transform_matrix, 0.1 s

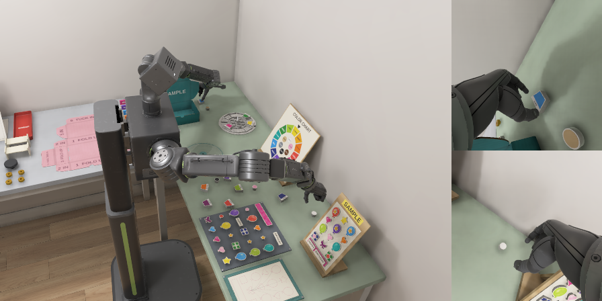R 633 -266 122, 0 0 -100, 100 -1 0, 26, tips 13 12 104, 13 66 105, 5 36 63, -8 33 56, -18 33 50. L 397 697 38, -31 -1 -95, 4 -100 0, 24, tips 12 -14 104, 12 -64 105, 6 -37 62, -8 -34 55, -18 -33 50. Base. Camera -49 -1219 1265, 24 74 -64, 96 -27 5
right matrix: 0.011 1.000 0.002 0.633 1.000 -0.011 -0.002 -0.266 -0.002 0.002 -1.000 0.122; gripper: 0.026; thumb: 0.013 0.012 0.104; index: 0.013 0.066 0.105; middle: 0.005 0.036 0.063; ring: -0.008 0.033 0.056; little: -0.018 0.033 0.050
left matrix: 0.950 0.040 -0.310 0.397 0.039 -0.999 -0.009 0.697 -0.310 -0.003 -0.951 0.038; gripper: 0.024; thumb: 0.012 -0.014 0.104; index: 0.012 -0.064 0.105; middle: 0.006 -0.037 0.062; ring: -0.008 -0.034 0.055; little: -0.018 -0.033 0.050
base: 0.000 0.000 0.000

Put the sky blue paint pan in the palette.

right matrix: 0.011 1.000 0.001 0.633 1.000 -0.011 -0.001 -0.266 -0.001 0.001 -1.000 0.122; gripper: 0.027; middle: 0.006 0.036 0.062
left matrix: 0.950 0.039 -0.310 0.400 0.038 -0.999 -0.009 0.699 -0.310 -0.004 -0.951 0.023; gripper: 0.026; thumb: 0.012 -0.013 0.104; index: 0.012 -0.066 0.105
